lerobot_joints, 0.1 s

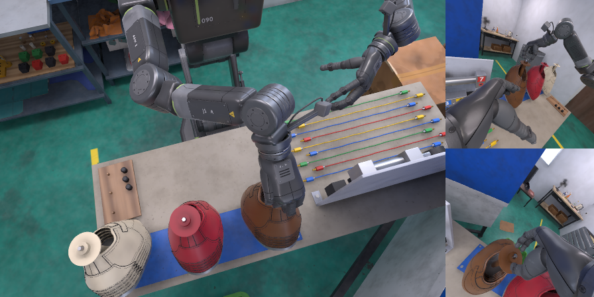R joints 89 3 -55 58 43 -89 38, 640 -6 401, 0 0 -100, 100 8 0, 33, tips 15 23 125, 24 71 126, 6 71 126, -10 40 66, -22 39 60. L joints 32 81 -26 116 130 -44 17, 392 218 378, -19 -83 -53, -96 26 -7, 96, tips 16 12 123, 21 -102 125, 3 -106 126, -13 -107 122, -27 -102 104. Torso joints 340. Base. Camera 745 -155 993, -37 8 -92, 26 97 -2
{"right_j1.pos": 88.9, "right_j2.pos": 2.8, "right_j3.pos": -54.8, "right_j4.pos": 57.6, "right_j5.pos": 43.0, "right_j6.pos": -89.2, "right_j7.pos": 37.7, "right_grip.pos": 35, "right_thumb_x.pos": 14.9, "right_thumb_y.pos": 22.8, "right_thumb_z.pos": 124.8, "right_index_x.pos": 24.0, "right_index_y.pos": 71.0, "right_index_z.pos": 125.9, "right_middle_x.pos": 5.9, "right_middle_y.pos": 71.4, "right_middle_z.pos": 125.9, "right_ring_x.pos": -9.7, "right_ring_y.pos": 40.1, "right_ring_z.pos": 66.2, "right_little_x.pos": -21.7, "right_little_y.pos": 39.2, "right_little_z.pos": 59.7, "left_j1.pos": 32.4, "left_j2.pos": 80.7, "left_j3.pos": -25.9, "left_j4.pos": 116.1, "left_j5.pos": 130.0, "left_j6.pos": -44.4, "left_j7.pos": 17.4, "left_grip.pos": 100, "left_thumb_x.pos": 15.6, "left_thumb_y.pos": 12.2, "left_thumb_z.pos": 123.0, "left_index_x.pos": 20.7, "left_index_y.pos": -101.7, "left_index_z.pos": 125.5, "left_middle_x.pos": 3.4, "left_middle_y.pos": -105.9, "left_middle_z.pos": 125.8, "left_ring_x.pos": -13.1, "left_ring_y.pos": -107.1, "left_ring_z.pos": 121.8, "left_little_x.pos": -27.4, "left_little_y.pos": -101.6, "left_little_z.pos": 103.7, "t1.pos": 339.9, "forward.pos": 0.0, "left.pos": 0.0, "turn_left.pos": 0.0}

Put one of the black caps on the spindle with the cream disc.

{"right_j1.pos": 89.1, "right_j2.pos": 5.8, "right_j3.pos": -52.7, "right_j4.pos": 64.3, "right_j5.pos": 44.7, "right_j6.pos": -94.4, "right_j7.pos": 40.0, "right_grip.pos": 35, "right_thumb_x.pos": 14.5, "right_thumb_y.pos": 22.2, "right_thumb_z.pos": 124.8, "right_index_x.pos": 24.0, "right_index_y.pos": 71.4, "right_index_z.pos": 125.9, "right_middle_x.pos": 5.9, "right_middle_y.pos": 71.7, "right_middle_z.pos": 125.8, "right_ring_x.pos": -9.8, "right_ring_y.pos": 39.9, "right_ring_z.pos": 65.6, "right_little_x.pos": -21.6, "right_little_y.pos": 39.2, "right_little_z.pos": 60.0, "left_j1.pos": 32.4, "left_j2.pos": 80.7, "left_j3.pos": -25.9, "left_j4.pos": 116.2, "left_j5.pos": 129.9, "left_j6.pos": -44.4, "left_j7.pos": 17.6, "left_grip.pos": 100, "left_thumb_x.pos": 15.2, "left_thumb_y.pos": 11.6, "left_thumb_z.pos": 123.4, "left_index_x.pos": 21.0, "left_index_y.pos": -104.9, "left_index_z.pos": 124.8, "left_middle_x.pos": 3.4, "left_middle_y.pos": -106.1, "left_middle_z.pos": 125.8, "left_ring_x.pos": -12.9, "left_ring_y.pos": -106.3, "left_ring_z.pos": 121.8, "left_little_x.pos": -28.0, "left_little_y.pos": -104.3, "left_little_z.pos": 101.9, "t1.pos": 339.9, "forward.pos": 0.0, "left.pos": 0.0, "turn_left.pos": 0.0}
